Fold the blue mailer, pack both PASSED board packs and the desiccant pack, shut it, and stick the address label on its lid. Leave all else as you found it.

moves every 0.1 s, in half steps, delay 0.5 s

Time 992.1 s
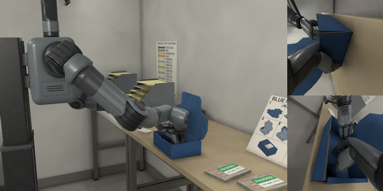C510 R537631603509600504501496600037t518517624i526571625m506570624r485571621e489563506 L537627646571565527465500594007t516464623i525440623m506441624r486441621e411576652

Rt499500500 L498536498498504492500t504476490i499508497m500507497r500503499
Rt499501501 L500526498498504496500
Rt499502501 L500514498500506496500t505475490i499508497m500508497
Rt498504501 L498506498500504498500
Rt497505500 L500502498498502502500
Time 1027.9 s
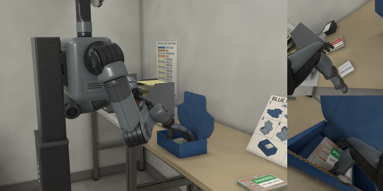C510 R542631620507600504592492539096t516489622i530611621m506611621r482610619e490584522 L499608691500600500430500429096t517527615i531381615m506380616r481380613e403585638

Rt501502501r500496502
R500504500t501508502i500494503m500500501
Rt501506502i500496502
R498502500t501505501i500497501r500499500
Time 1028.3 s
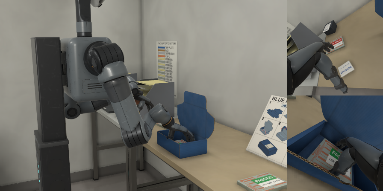C510 R542631620508600503592492539096t516487622i530612620m506612621r482611619e490584522 L499608691500600500430500429096t517527615i531381615m506380616r481380613e403585638

R498500498500500498500i500497501r500499500
R498492498502500494500i500496501
R498480498504500490500t500505502
R498456500507500486500t500505501i500497501
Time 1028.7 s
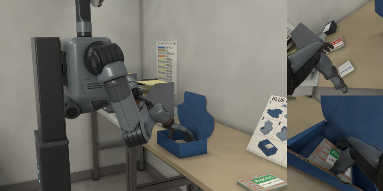C510 R542631620508600504592491539096t516489622i530611621m506612620r482610620e490584522 L499608690500600500430500429096t517527615i531381615m506380616r481380613e403585638

R498436500507500484500t500506502i500498501m500499501
R500426500505500486500t500492498i500502501m500497503e508496490
R500426498502500492500t500489496i500503499m500498502r500501500
R492436496500500502500
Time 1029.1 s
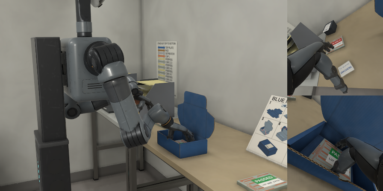C510 R541630620511599505591488539096t517492623i529607622m506612621r482609620e489585521 L499608691500600500430500429096t517527615i531381615m506380616r481380613e403586638

R486450495496500508500
R488472495i500501500
R496490498
R500500500500500502500
